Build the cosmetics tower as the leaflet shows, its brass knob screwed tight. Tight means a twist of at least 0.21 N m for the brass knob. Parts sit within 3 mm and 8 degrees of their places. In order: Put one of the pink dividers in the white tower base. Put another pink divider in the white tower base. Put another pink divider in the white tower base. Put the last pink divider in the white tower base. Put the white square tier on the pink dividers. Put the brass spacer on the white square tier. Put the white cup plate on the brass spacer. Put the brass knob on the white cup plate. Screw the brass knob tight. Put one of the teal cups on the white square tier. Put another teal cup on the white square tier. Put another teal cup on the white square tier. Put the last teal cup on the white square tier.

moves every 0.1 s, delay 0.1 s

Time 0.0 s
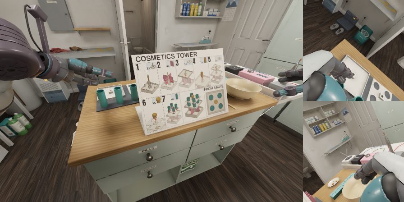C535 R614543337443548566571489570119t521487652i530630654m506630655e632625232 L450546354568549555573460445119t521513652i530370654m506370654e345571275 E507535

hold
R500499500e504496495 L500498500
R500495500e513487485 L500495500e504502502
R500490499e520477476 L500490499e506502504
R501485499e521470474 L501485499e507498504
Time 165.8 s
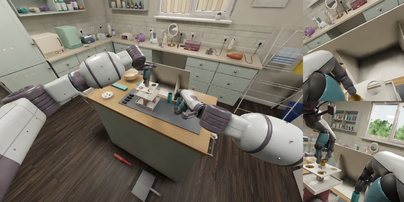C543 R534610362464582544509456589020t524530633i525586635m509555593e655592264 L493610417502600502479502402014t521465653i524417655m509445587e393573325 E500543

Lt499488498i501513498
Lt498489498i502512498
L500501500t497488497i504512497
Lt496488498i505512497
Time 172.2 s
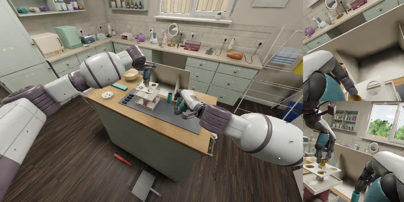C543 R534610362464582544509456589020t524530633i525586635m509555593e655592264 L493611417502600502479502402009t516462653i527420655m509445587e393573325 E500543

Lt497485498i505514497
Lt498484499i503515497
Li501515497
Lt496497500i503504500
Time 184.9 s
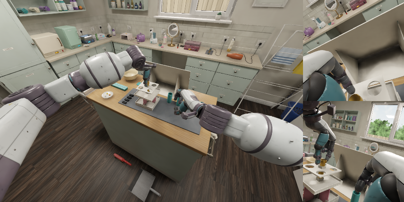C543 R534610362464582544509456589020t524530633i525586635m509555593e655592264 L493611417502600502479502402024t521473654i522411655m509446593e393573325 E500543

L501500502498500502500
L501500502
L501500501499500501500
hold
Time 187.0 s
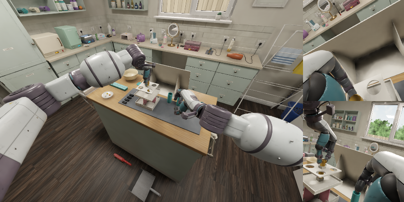C543 R534610362464582544509456589020t524530633i525586635m509555593e655592264 L493611418500600500471500404010t522464653i523421655m509446584e394572326 E500543

L500500500500513500500m500499497
L501500500500512499500
L501500500499513499500
L501500500499511500500t499474491m500499498
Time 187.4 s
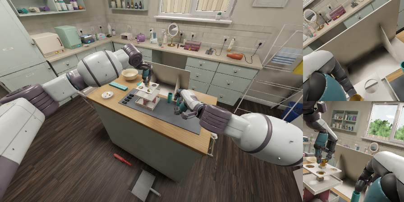C543 R534610362464582544509456589020t524530633i525586635m509555593e655592264 L493611418500600500455500411010t525464653i523421655m509445580e392572325 E500543

L501500500500508500500
L501500500500506500500
L501500500500505500500t498474491
L501500500499505500500
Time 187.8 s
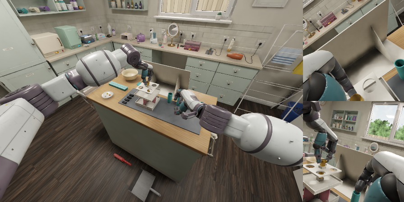C543 R534610362464582544509456589020t524530633i525586635m509555593e655592264 L493611418500600500445500416010t525464653i523421655m509444578e391573325 E500543

L501500500500504500500
L501500500500504500500t497474491i505527490
L501500499500504500500
L501500500499504500500e499497500
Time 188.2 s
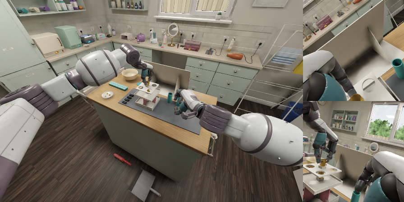C543 R534610362464582544509456589020t524530633i525586635m509555593e655592264 L493611418500600500441500419010t525464653i523421655m509444578e391573325 E500543

L501500500499504500500e499497500
L501500500500504500500t496474491e500498500
L501500499500504500500
L501500499500504500500
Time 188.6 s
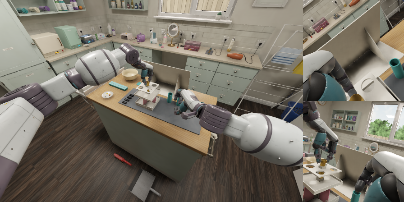C543 R534610362464582544509456589020t524530633i525586635m509555593e655592264 L493611418500600500438500422010t525464653i524421655m509444578e391572325 E500543

L501500500500504500500
L501500500500504500500
L501500500499504500500
L501500500499505500500
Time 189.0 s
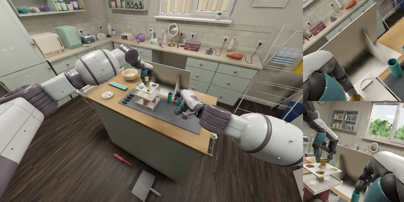C543 R534610362464582544509456589020t524530633i525586635m509555593e655592264 L493611418500600500434500425010t524464653i524421655m509444578e391572325 E500543

L501500500500504500500t495474491
L500500499500504500500
L500500499500504500500
L500500500500504500500
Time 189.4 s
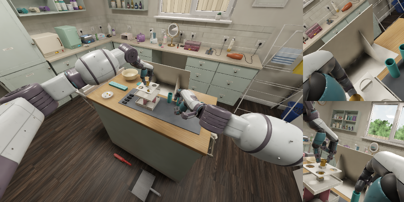C543 R534610362464582544509456589020t524530633i525586635m509555593e655592264 L493611418500600500431500428010t524463653i524421655m509444578e391572325 E500543

L501500500500504500500
L501500500499504500500
L500500500499505500500
L500500500500505500500
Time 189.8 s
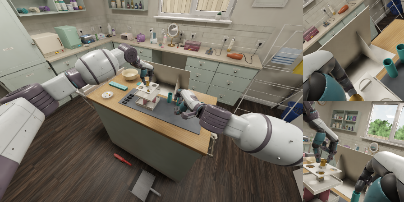C543 R534610362464582544509456589020t524530633i525586635m509555593e655592264 L493611418500600500427500431010t524464653i524421655m509444578e392572325 E500543

L500500499500504500500t494475492
L500500499500504500500
L500500500500500500500
hold
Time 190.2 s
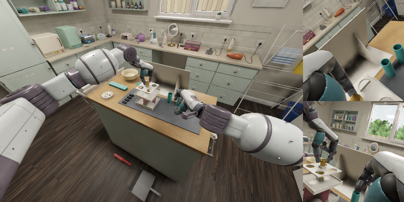C543 R534610362464582544509456589020t524530633i525586635m509555593e655592264 L493611418500600500424500435010t524464653i524421655m509444578e392572325 E500543

hold
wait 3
Rt500498503i499503504
Rt500489513i497515514
Rt501478519i496530518
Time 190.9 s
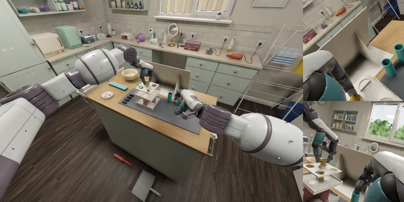C543 R534610362464582544509456589021t524529634i525587636m509555593e655592264 L493611418500600500426500433010t523464653i524421655m509444578e392573325 E500543

Rt500468516i498534512
Rt498469506i500525502
Rt497480499
hold
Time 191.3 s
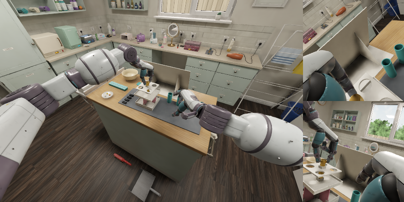C543 R534610362464582544509456589074t524496654i521626654m509555593e655592264 L493611418500600500426500433010t523464653i524421655m509444578e392573325 E500543

Ri500504499
Lt494475491i505528489
hold
Ri500503499
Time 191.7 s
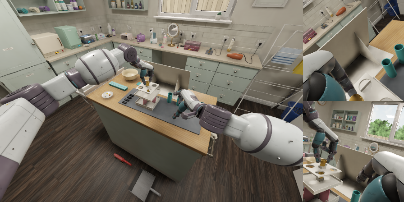C543 R534610362464582544509456589083t522487652i522627654m509555593e655592264 L493611418500600500426500433010t523464653i524421655m509444578e392573325 E500543

hold
hold
R504499503499502501500t499505501i500499500 Lt496478493i502524491
R509499508498505503500t500509501i500495501 L500498499t498491498i501510498
R516503515497509505500t500511501i500493502 L500491499t501500500i501500500
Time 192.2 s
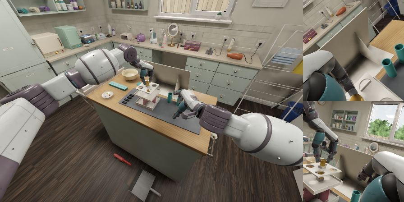C543 R535610362464582544510456590083t522488652i522628653m509555593e655592264 L493611418500600500426500433010t522464653i525421655m509444578e392573325 E500543

R521509520496513507500t500511500i500494500 L499482500t501501500i502500500
R526512524495515508500t500510500i500494499 L497472500500501499500t501501500i500500499
R527513525495516508500t500510500i500493499 L490471499500501498500t500502500i499499500m500500501
R528513526495517508500t500511500i500492499e494508504 L473484499499501493500t499505500i498495500m500501507
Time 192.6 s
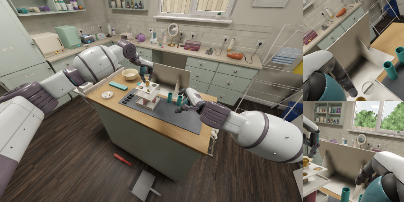C543 R542613369464582545527463589063t522502653i522616655m509555593e655594263 L493605418501600500425501433012t523464653i526420655m509444578e391570325 E500543

R527513526495517508500t500511500i500491500e493508506 L455499500499502489500t499508500i498492500m500502509
R527513527495517508500t499511500i499490500e493509506 L442510500499502487500t499509500i498491500m500502509
R526512527495517508500t500510500i500490500e491511507 L440510500499503486500m499500507
R527512526495517508500t500502500i500489500e490511508 L442509500499503486500m499499505
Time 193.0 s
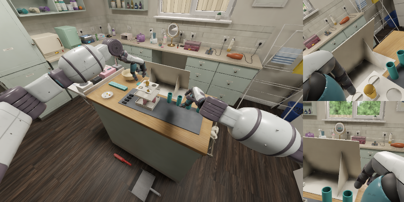C543 R554618380464581547551474582044t522515653i522605655m509555593e652597264 L478602418513599500424509435022t522472653i523412655m509447587e380573318 E500543

R528512526495517508500t500501500i500495500e489510510 L444510500499502486500
R528514526495517508500t500497500i499500500 L445511500499502486500
R528513527495517508500t500503500i500497500m500500499 L444512500499502486500m500500501
R526512526495516507500t499500500i500498500m499500500 L443511500499503487500e487514480
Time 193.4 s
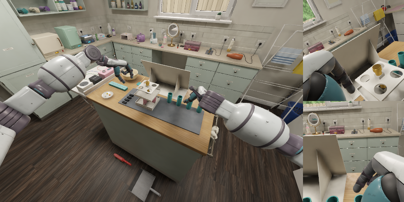C543 R565623391466580549571488570036t522519653i521597655m509555593e649601268 L456605418532595498425524438027t521475653i523409655m508446592e369580307 E500543

R523512523495515506500t499500500i500499500 L443511500499503487500e490512484
R516513515497511504500t500505499i500495499 L447510500499502487500e494511488
R509515508498506502500t500501500i500499500m500500501 L453511499498502489500
R503509503t500502500i500497500 L466508499499502492500
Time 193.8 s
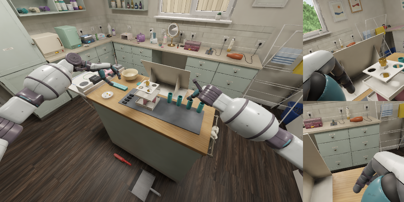C543 R575628400468580551584499555034t521520653i521594655m508555592e645605271 L435609418548587497429537440027t521475653i523409655m508446592e365586299 E500543

R501504501i500501500 L477504500499501494500
R500502499i500501500 L490504500
hold
hold
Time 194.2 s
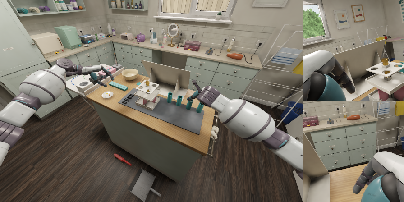C543 R575630401468580551585500553032t521522653i522594654m508554593e644606272 L424611418557582495432543441027t521475653i523409655m508446593e365589298 E500543

L500500500
hold
R500504500
R500510499
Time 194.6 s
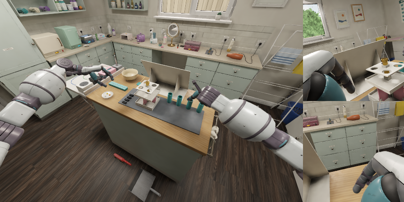C543 R575630401468580551585500553032t521522653i522594655m508554593e644606272 L424611418556583495432543441027t521475653i523409655m508446593e365589298 E500543

R500516499
R500518499e499504496
R500518500e499504497
R500516500e499504497
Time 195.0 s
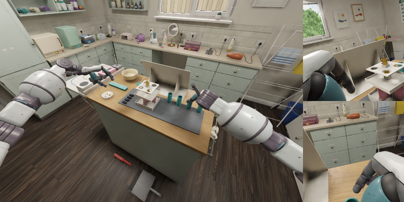C543 R575637400468580551584500553032t521522653i522594655m508554593e643608271 L424611418556583495432543441027t521475653i523409655m508446593e365589298 E500543

R500512500e499504498 L500501500
R500505500
hold
hold
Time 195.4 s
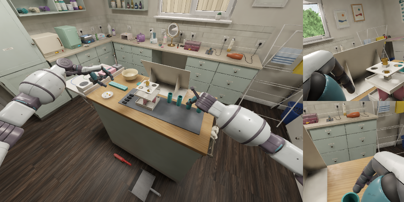C543 R575641400468580551585499553032t521522653i522594655m508554593e643609269 L424611418556583495432543441027t521475653i523409655m508446593e365588298 E500543

hold
Rt500503500i500497500
Rt501507500i501493500
Rt500510500i501490500
Rt500511500i501489500
Rt500501500i500499500
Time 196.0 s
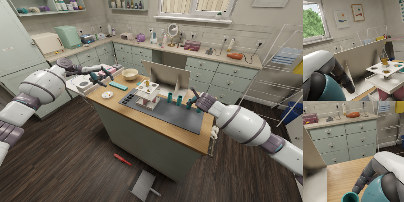C543 R575641400468580551585499553023t522528653i523588655m508554593e643609269 L424611418556583495432543441027t521475653i523409655m508446593e365588298 E500543

Rt500503499i500496499m500500498
Rt501508498i501491498m500499496
Rt501510498i501489498
R500495500m500500496
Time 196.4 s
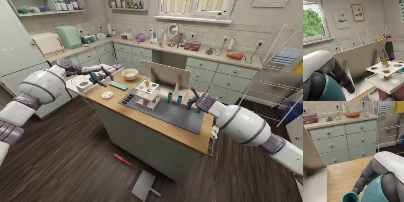C543 R575641400468580551585500553016t521532653i523583654m508554591e643609269 L424611418556583495432543441027t521475653i523409655m508446593e365588298 E500543

R500487500t501512498i501490498m500500496
R500474501m500500496
R500462501i502489498m500500496e504487508
R498452501e505483511
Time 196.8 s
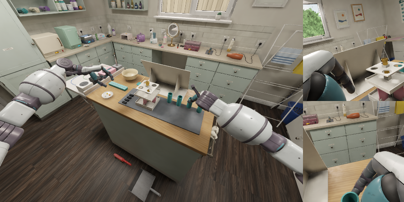C543 R575636400468580551585500553015t521533653i523583655m508554586e643608270 L424611418556583495432543441027t521475653i523409655m508446593e365588298 E500543

R495446502500498500500i502488497m500500496e503482515
R485449505500495500500e498486520
R473454510500490500500m500500497e492489525
R460464515499486501500i501489497m500501497e486493529
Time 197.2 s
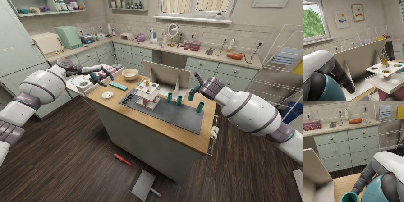C543 R573616401467580550583499556015t521533653i523582655m508554582e644601276 L424611418556583495432543441027t521475653i523409655m508446593e365589298 E500543

R452473518499483501500e481496530
R448482519500482500500e478498530
R447486520501481500500e477499529
R447489520500481501500e476499529
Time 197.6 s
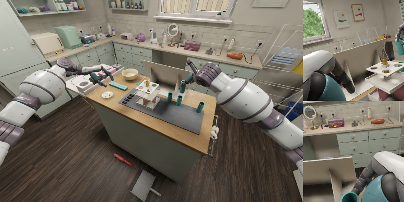C543 R555604407457580541569500572015t521533653i523582655m508555579e637599288 L424611418556583495432543441027t521475653i523409655m508446593e365589298 E500543

R447490520500481501500e474498529
R446489520501481501500e473496529
R445489520501481501500e471495529
R447490519500482501500e470495529
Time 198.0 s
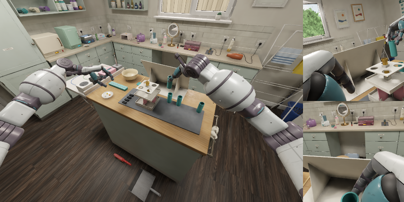C543 R533599415448580529548500588015t521533653i523582655m508555579e627598301 L424611418556583495432543441027t521475653i523409655m508446593e365588298 E500543

R449490519500483501500e469494528
R459495516501486501500e475496521
R474504510501491501500
R488509504501496501500
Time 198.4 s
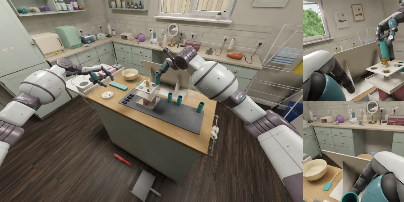C543 R513595422442580515526500597015t521533653i523582655m508555579e615595312 L424611418556583495432543441027t521475653i523409655m508446593e365588298 E500543

hold
R500502500
hold
hold
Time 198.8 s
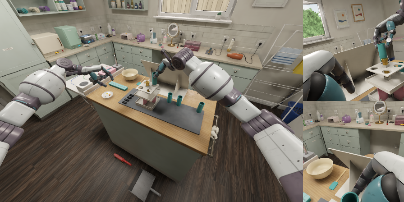C543 R509597423441580514523500597015t521533653i523582655m508555579e613596313 L424610418556583495432543441027t521475653i523409655m508446593e365588298 E500543

hold
hold
hold
R500501499500500501500
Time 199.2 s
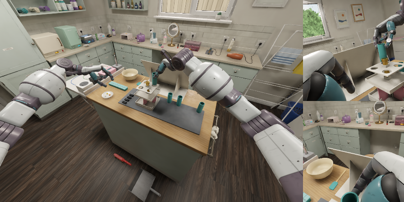C543 R509598423441579514523500597015t521533653i523582655m508555579e613596312 L424611418556583495432543441027t521475653i523409655m508446593e365588298 E500543

R499503498
R499504497500500501500
R499503498501500501500
R500504499
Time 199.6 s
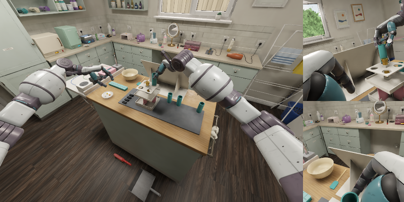C543 R509599422440579514523500597015t521533653i523582655m508555579e613597312 L424611418556583495432543441027t521475653i523409655m508446593e365588298 E500543

R500505500
R500505500
R500504500
R500505500
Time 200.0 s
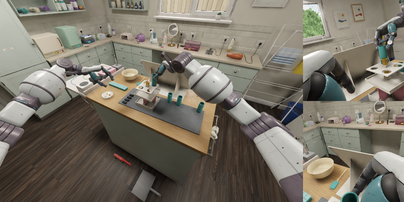C543 R509600422440578515523499597015t521533653i523582655m508555579e613598311 L424611418556583495432543441027t521475653i523409655m508446593e365589298 E500543

hold
R500502500
hold
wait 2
R500507500
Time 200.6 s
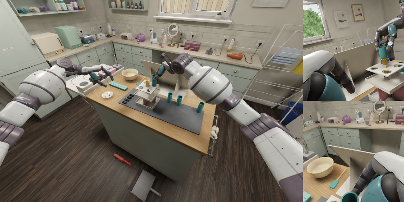C543 R509602422440578515523499597015t521533653i523582655m508555579e613599311 L424611418556583495432543441027t521475653i523409655m508446593e365588298 E500543

R500515500
R500523500
R500524500
R500522500
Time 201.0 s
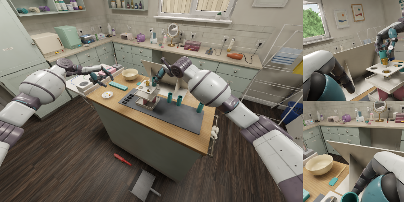C543 R509608422440578514523500597015t521533653i523582655m508555579e613601309 L424611418556583495432543441027t521475653i523409655m508446593e365589298 E500543

R500516500e501504496
R500511500
R500507500
R500505500
